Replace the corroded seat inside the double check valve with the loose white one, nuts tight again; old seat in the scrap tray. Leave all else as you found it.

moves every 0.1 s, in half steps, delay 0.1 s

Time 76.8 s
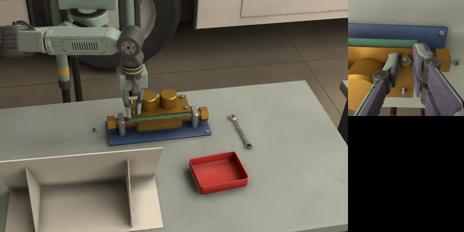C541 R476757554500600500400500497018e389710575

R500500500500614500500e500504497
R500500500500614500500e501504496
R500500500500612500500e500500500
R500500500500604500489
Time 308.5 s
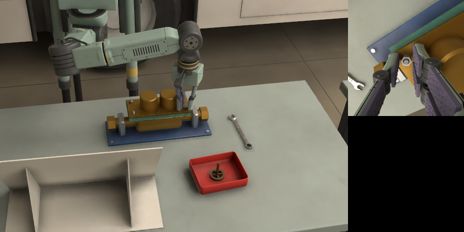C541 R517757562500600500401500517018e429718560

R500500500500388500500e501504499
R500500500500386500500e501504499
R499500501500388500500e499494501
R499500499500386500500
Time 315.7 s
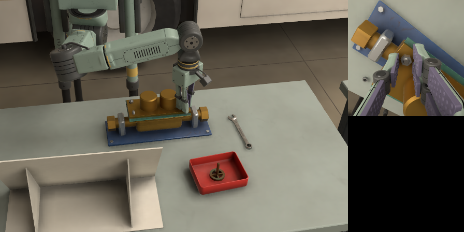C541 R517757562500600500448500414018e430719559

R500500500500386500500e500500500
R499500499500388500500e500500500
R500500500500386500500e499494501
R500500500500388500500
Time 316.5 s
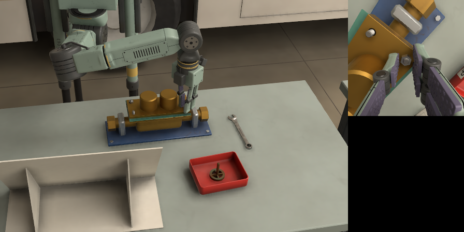C541 R517757562500600500588500453018e429719559

R500500500500388500500
R500500500500388500500e503498500
R500500500500388500500e500500500
R500498500500390500500
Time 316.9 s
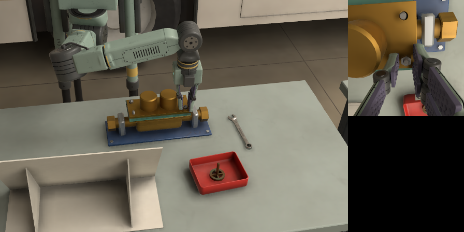C541 R517757562500600500595500530018e429718559

R500500500500386500500e501496501
R500502500500396500489
R500500500499432501500
R500500500500470500500
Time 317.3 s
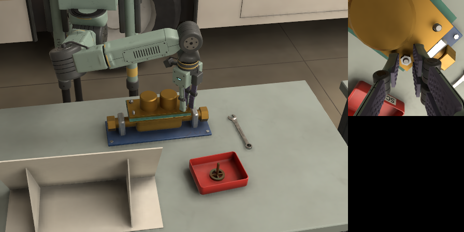C541 R517757562500600500549500587015e430720559

hold
hold
hold
hold
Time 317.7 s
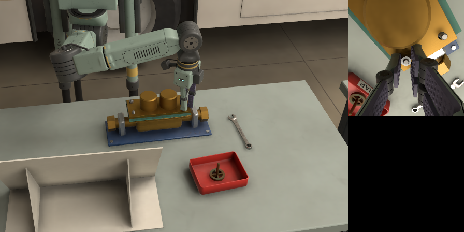C541 R517757562500600500543500590012e430720559

R501500501500544500500
R501500501500590500500
R501500501500612500500e492460514
R500500500500612500500
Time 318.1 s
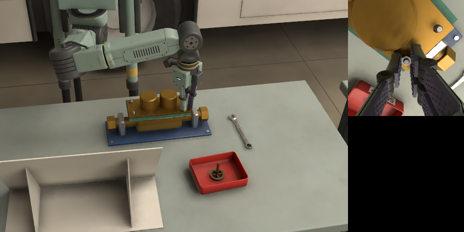C541 R517757562500600500576500566011e429715561

R500500500500612500500
R501500501500612500500e497480509
R501500501500614500500e499492504
R501500501500612500500e500494503
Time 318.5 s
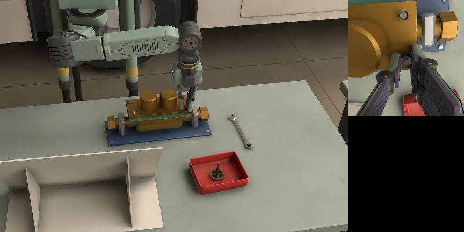C541 R517757562500600500600500492011e428710563

R500500500500614500500e500500500
R500500500500612500500e500500500
R500500500500614500500e500506497
R500500500500614500500e500500500
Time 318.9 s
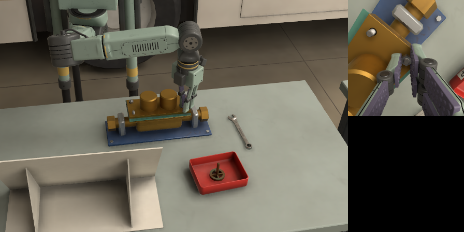C541 R517757562500600500563500423011e428710563

R500500500500614500500e500506497
R500500500500614500500
R500500500500614500500e501502499
R500498500500612500500e500500500
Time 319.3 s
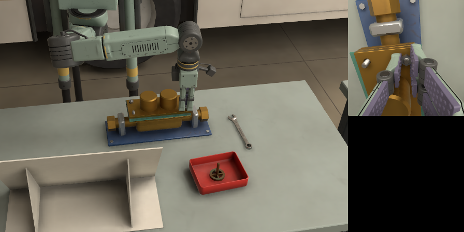C541 R517757562500600500487500401011e428710563

R500498500500612500500e501510496
R500498500499612501500
R500498500499612501500e501498501
R500498500500612500500e500500500
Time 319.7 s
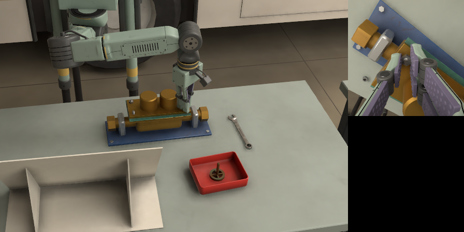C541 R517757562500600500420500440011e428710563

R500498500500612500500e500506497
R500498500500612500500e500500500
R500498500500612500500e497494503
R499498501500612500500e500498500
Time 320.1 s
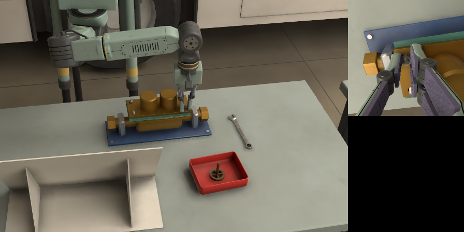C541 R517757562500600500401500516011e428710563

R499498501500608500500
R499498501500598500500e499480510
R499498501500566500500
R499498501501532501510
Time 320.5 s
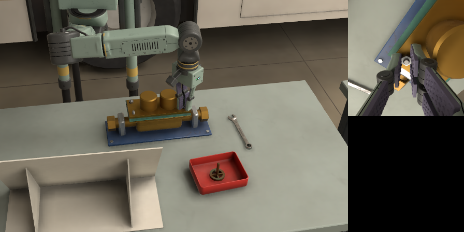C541 R517757562500600500437501578011e427707564

R499498501501510501507
R500500500500502500500
hold
R499500501500492500500
